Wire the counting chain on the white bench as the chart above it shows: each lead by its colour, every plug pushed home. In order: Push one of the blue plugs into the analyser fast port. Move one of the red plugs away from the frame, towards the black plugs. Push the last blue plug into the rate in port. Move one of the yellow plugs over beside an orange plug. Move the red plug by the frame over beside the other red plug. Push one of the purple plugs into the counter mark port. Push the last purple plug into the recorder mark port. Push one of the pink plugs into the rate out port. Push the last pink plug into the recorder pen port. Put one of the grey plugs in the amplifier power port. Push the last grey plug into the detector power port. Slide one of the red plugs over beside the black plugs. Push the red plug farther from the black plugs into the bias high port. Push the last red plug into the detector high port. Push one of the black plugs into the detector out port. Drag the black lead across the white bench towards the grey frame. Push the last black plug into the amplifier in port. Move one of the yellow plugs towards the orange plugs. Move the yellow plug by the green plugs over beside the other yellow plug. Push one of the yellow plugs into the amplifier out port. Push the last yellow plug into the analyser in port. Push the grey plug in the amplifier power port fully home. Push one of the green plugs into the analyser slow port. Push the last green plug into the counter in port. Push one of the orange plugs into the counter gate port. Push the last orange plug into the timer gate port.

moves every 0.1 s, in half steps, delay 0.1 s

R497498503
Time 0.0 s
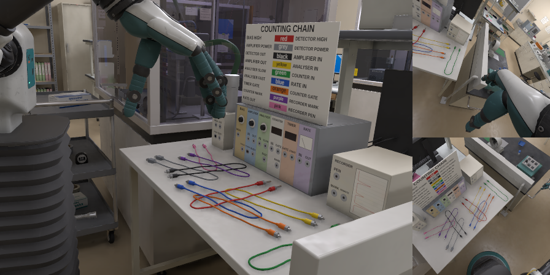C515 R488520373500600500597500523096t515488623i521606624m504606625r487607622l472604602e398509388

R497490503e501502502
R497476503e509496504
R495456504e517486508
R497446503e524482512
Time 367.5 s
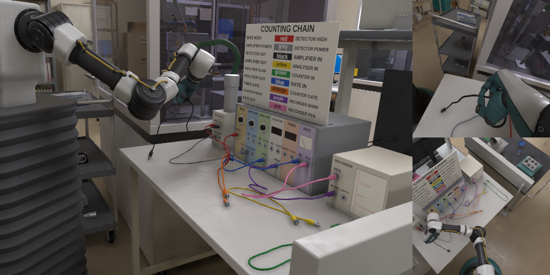C515 R474561595468594491473500596000t517538606i519551608m506545563r490543556l478542551e457541513

R532488516501504498500
R521492508
R512492505499502498500
R505494503
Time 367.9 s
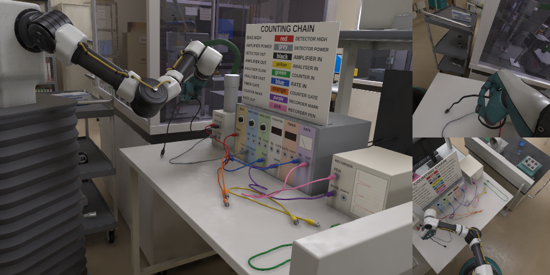C515 R481560598469595492475500597000t517538606i519551608m506545563r490543556l478542551e457541520

hold
hold
hold
hold
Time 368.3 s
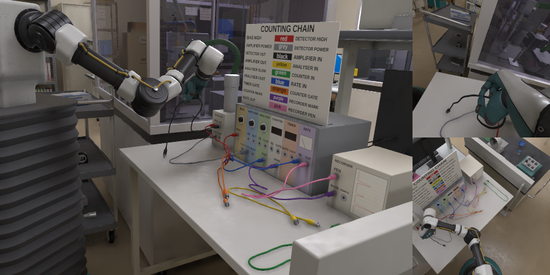C515 R482560598469595492476500597000t517538606i519551608m506545563r490543556l478542551e457541522

hold
R495496497
hold
hold
R498496499
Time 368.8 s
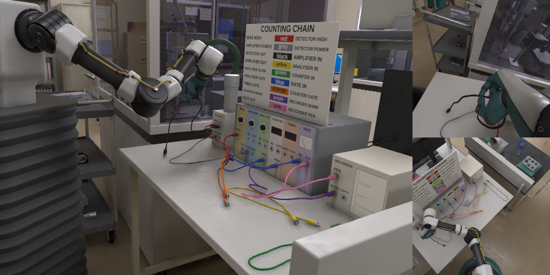C515 R481560598469595492476500597000t517538606i519551608m506545563r490543556l478542551e457541521

hold
hold
R502498491t501505497i501494496
R507502479500498500500t501505498i501495497
R514508463500496500500t501504498
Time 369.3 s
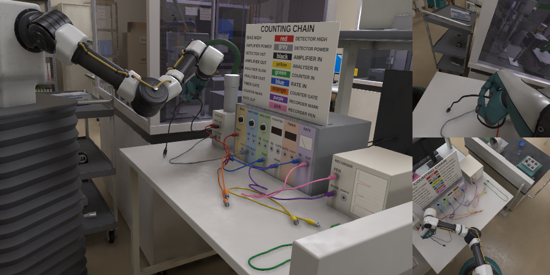C515 R482560597469595492475500597000t517538606i519551608m506545563r490543556l478542551e457541521

R520510448500494500500l500500501
R529514435500494500500i501496497m500500501r500500501
R533516426501494502500t501504499l501499501
R534520423501494502500t501503499m500499502r500499501l501499501
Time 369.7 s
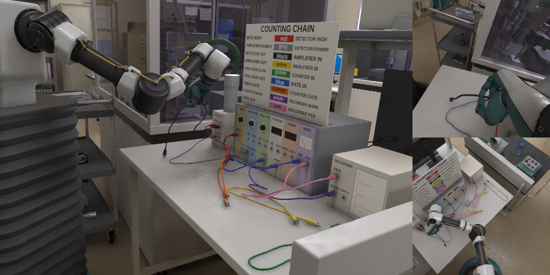C515 R487563586470595491472500596000t517538606i519551608m506545563r490543556l478542551e460537512

R531522427500492500500r500499501
R530530431i501496498
R529538435501494498500m500500501l500500501
R528550438r499500501
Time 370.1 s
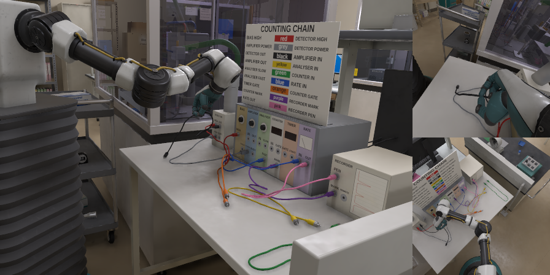C515 R494569571470595490468500595000t517538606i520551608m506544565r490542558l478541552e461529501

R525556443501496498500
R524560445
R520560448501496496500
R518562455m500500501
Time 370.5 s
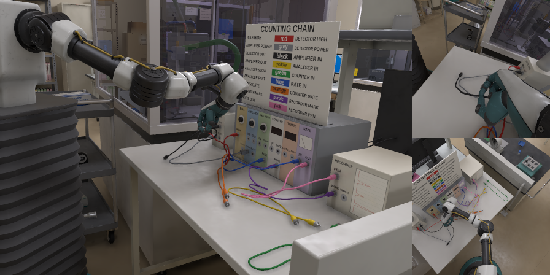C515 R500581559471595490465499594000t517538606i520551608m506544565r490542558l478541553e461529497

R514562461501498496500
R510562470501500496500
R507562475500500494500
R507562481
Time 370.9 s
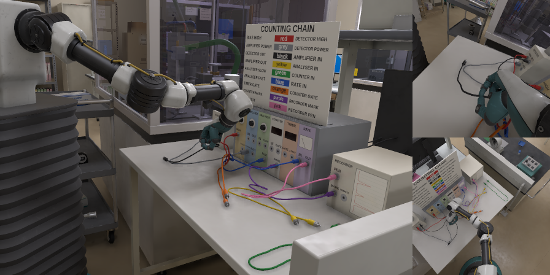C515 R503595552474596491464499593000t517538606i520551608m506544566r490542558l478541553e459533498

R506560484501500496500
R503556489501500496500
R502548491
R498538494
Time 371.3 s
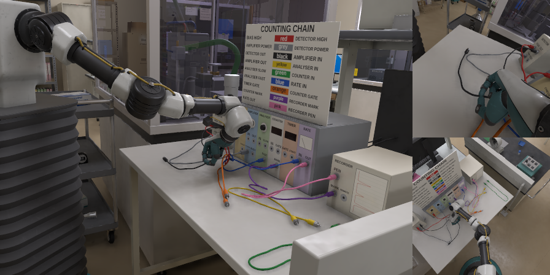C515 R505607549476597491464500593000t517538606i520551608m506544566r490542558l478541553e457538503

R495528497
R494518500
R494510500499498498500
R496502501
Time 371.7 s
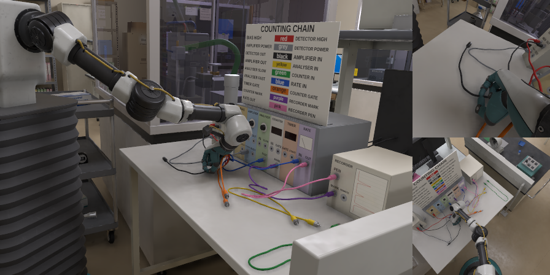C515 R505613548477597491464500593000t517538606i520551608m506544566r490542558l478541553e456541508

hold
hold
hold
hold
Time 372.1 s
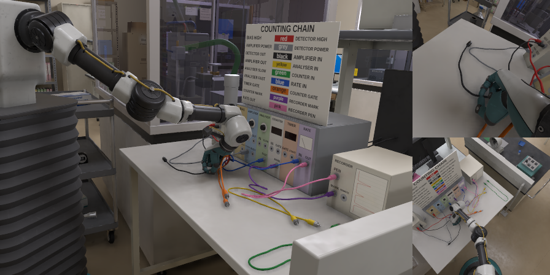C515 R505614549477597491463500593000t517538606i520551608m506544566r490542558l478541553e456542510

hold
R494494500
hold
R496494499
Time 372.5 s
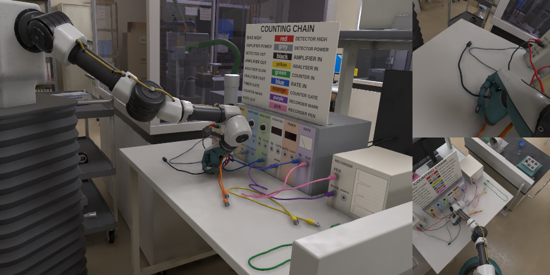C515 R505614549477597491463500593000t517538606i520551608m506544566r490542558l478541553e456542509

hold
hold
hold
hold
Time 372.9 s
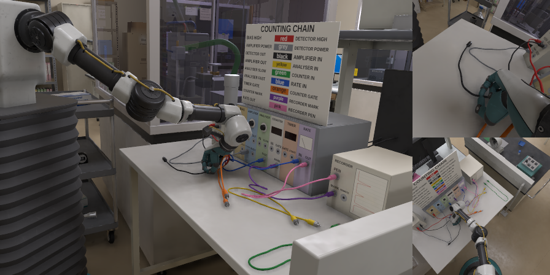C515 R505614549477597491463500593000t517538606i520551608m506544566r490542558l478541553e456542509

Rt501502499i500498498r500500501l501499501
Rt501496500i499506499m500499503r500500502
Rt500490502i497514500m500500506r500500504l501498503
Rt500489501i497516499m500500506r500500504l501498504
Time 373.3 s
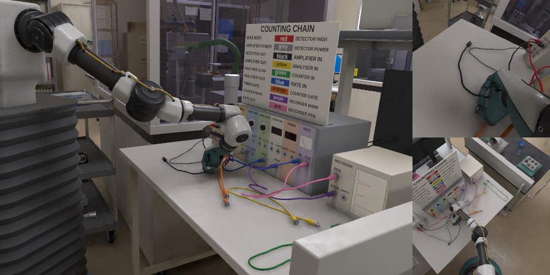C515 R505614549477597491463500593000t517536606i519555608m506544568r490542560l479540554e456542509

Rt500491501i498511500m500500502r500500504
Rm500500502r500500502l500500502
Rt500498499m500500502r500500502l500500501
Rl500500501
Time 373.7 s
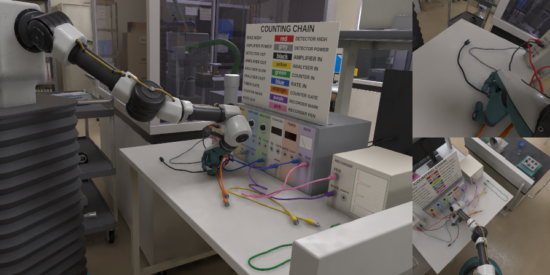C515 R505614549477597491463500593015t517525607i517568608m506544573r490541564l479538558e456542509

Rr500499501l500500501
Rr500499501l500501501
hold
hold
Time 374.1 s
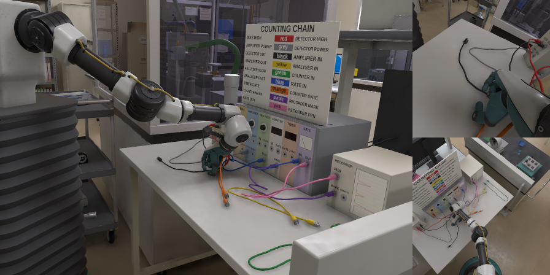C515 R505614549477597491463500593016t517525606i517569608m506544574r490541566l478539559e456542509

hold
hold
hold
hold
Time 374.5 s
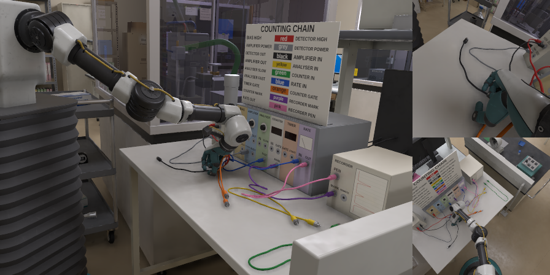C515 R505614549477597491463500593016t517525606i517569608m506544574r490540566l478539560e456542509

hold
hold
hold
hold
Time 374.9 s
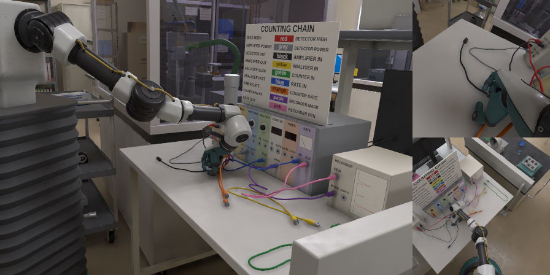C515 R505614549477597491463500593016t517525606i517569608m506544574r490540566l478539560e456542509

R496492499
R496486499
R498476499
R498468501502502499500
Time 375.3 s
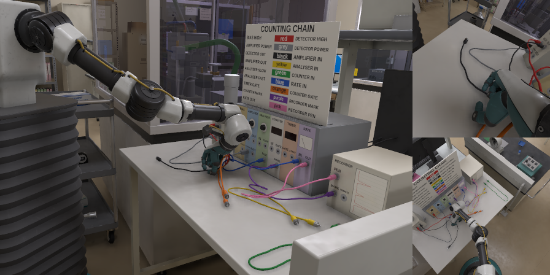C515 R505613548477597491463500593016t517525606i517569608m506544574r490540566l478539560e456541508

R498460499
R496458499500500500500
R494462500
R494472500
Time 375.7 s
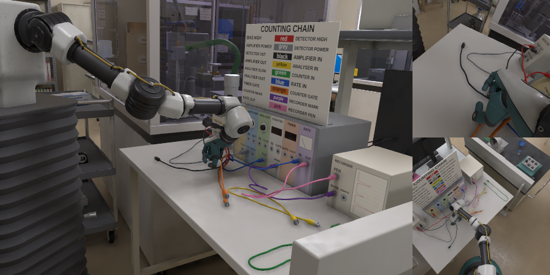C515 R505605548477597491464500593016t517525606i517569608m506544574r490540566l478539560e457538502

R496484501
R496492501
hold
hold
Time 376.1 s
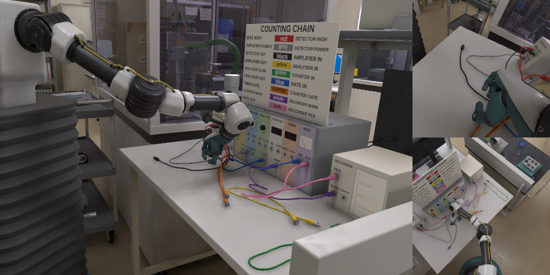C515 R505603549477597491464500593016t517525606i517569608m506544574r490540566l478539560e457537500

hold
hold
hold
B497498496
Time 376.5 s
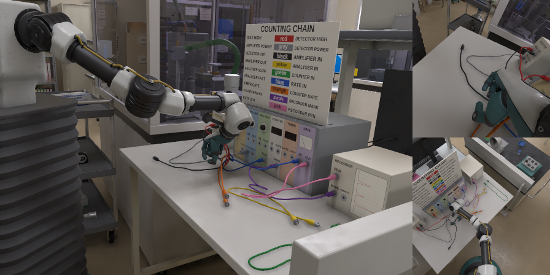C515 R505603549477597491464500593016t517525606i517569608m506544574r490540566l478539560e457537500

B489493486
B480488476
B476485470
B477486472
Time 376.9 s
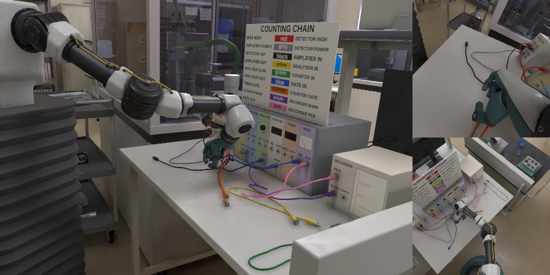C515 R506603535477597492468500595016t517525606i517569608m506544574r490540566l478539560e456537491

B483490480
B493496491
hold
hold
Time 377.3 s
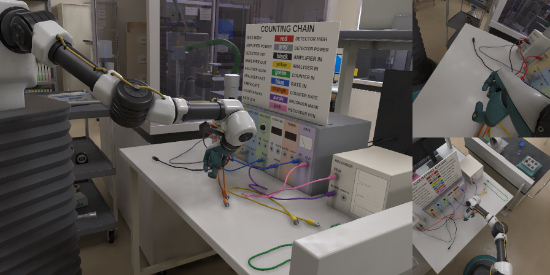C515 R505603518476597494473499596016t517525606i517569608m506544574r490540566l478539560e453537476

hold
hold
hold
hold
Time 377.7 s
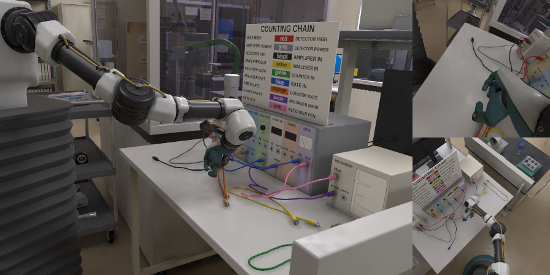C515 R505603520476597493473500596016t517525606i517569608m506544574r490540566l478539560e453537477

hold
hold
hold
hold
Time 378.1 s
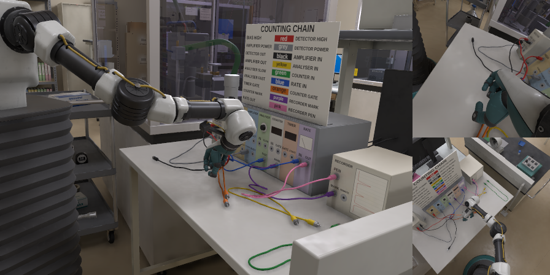C515 R505603520476597494473500596016t517525606i517569608m506544574r490540566l478539560e453537476

R494490508496502501500
R491484519492506502500
R487472535487512504500
R484462546483518505500
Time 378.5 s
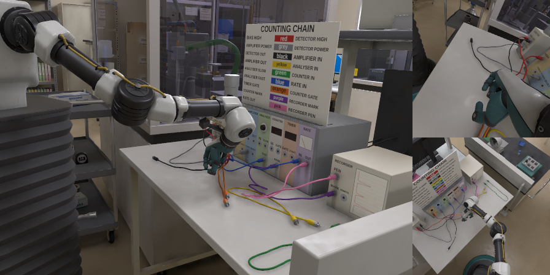C515 R505601523475596491476503597016t517525606i517569608m506544574r490540566l478539560e453537476

R477452559481524506500
R471446565478530504500
R462448569478534504500
R456454571482536503500
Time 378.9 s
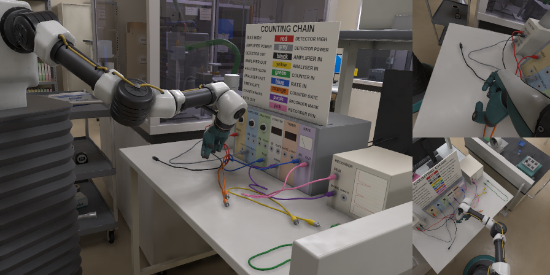C515 R500592534469593482493517598016t517525606i517569608m506544574r490540566l478539560e453537476

R448466573485540500500
R443476575489542499500
R436488573495544497500
R432496568501548496500
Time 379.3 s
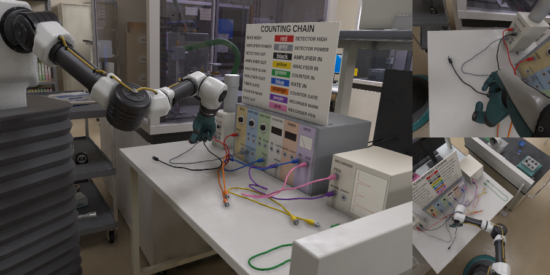C515 R490586549464592482520526595016t517525606i517569608m506544574r490540566l478539560e451540475

R428504560507550496500
R426510555512552499500
R428516546516552499500
R431522537523552500500
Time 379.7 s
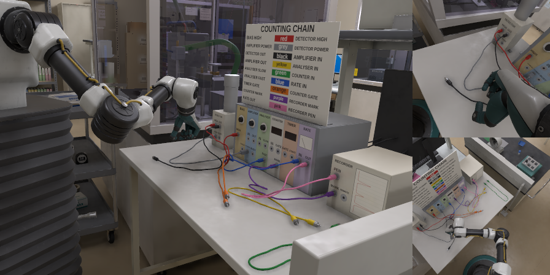C515 R476588562463593500552520583016t517525606i517569608m506544574r490540566l478539560e443547472

R437528527527552500500
R444532521532552501500
R451530512530546502500
R457526504525540501500
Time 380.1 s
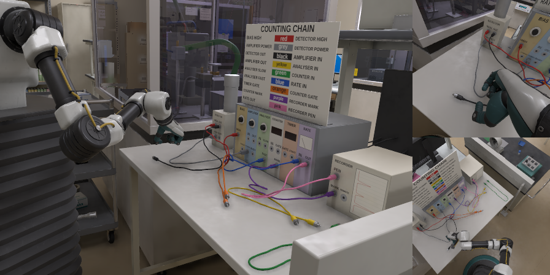C515 R464594568468590531579507562016t517525606i517569608m506544574r490540566l478539560e425560467

R471518500518530499500
R481512499512518499500
R490506501506508500500
hold
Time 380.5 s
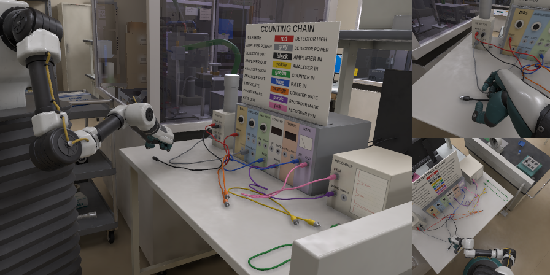C515 R459597568476585547589500546016t517525606i517569608m506544574r490540566l478539560e407567466

hold
hold
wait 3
R501500504
hold
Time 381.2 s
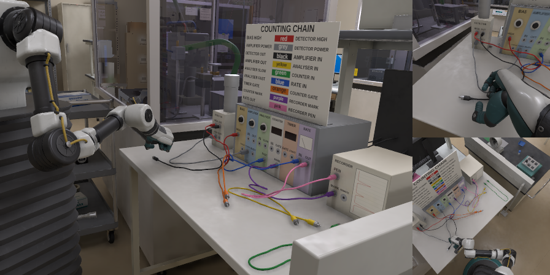C515 R459598568475585547589500546016t517525606i517569608m506544574r490540566l478539560e406567466

hold
hold
R493502519499494498500
R486508537498488499500
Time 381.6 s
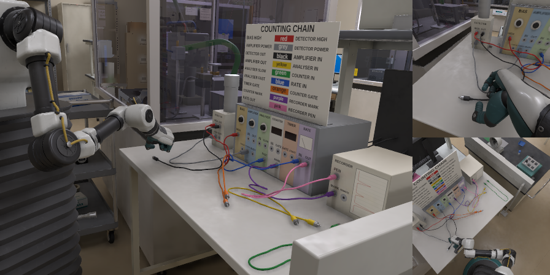C515 R459598569475585547589500546016t517525606i517569608m506544574r490540566l478539560e406568467

R478516561498480499500
R474526570498474501500
R482542551500478500500
R494556523500488500500
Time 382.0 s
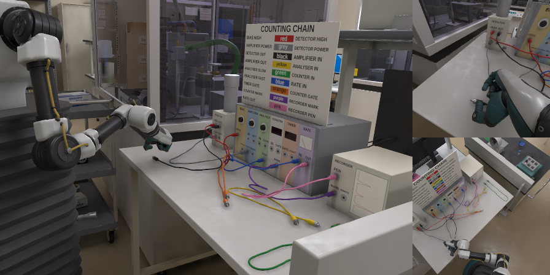C515 R454602580469585542581500559016t517525606i517569608m506544574r490540566l478539560e401574481

R504556499
R507542490
R505528490
R501518496
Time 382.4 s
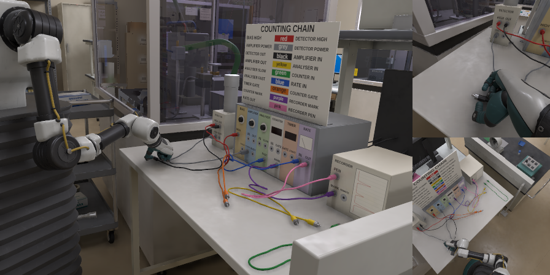C515 R455613580468585541579500561016t517525606i517569608m506544574r490540566l478539560e400575484

R498508501
hold
hold
Rt500504501i500495501
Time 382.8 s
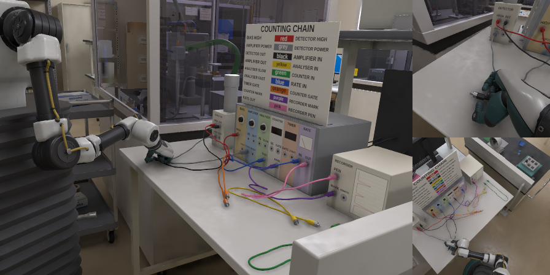C515 R455614580468585542579500561016t517525606i517568607m506544574r490540566l478539560e400575483

hold
hold
Rt500503500i501495500
Ri501495500
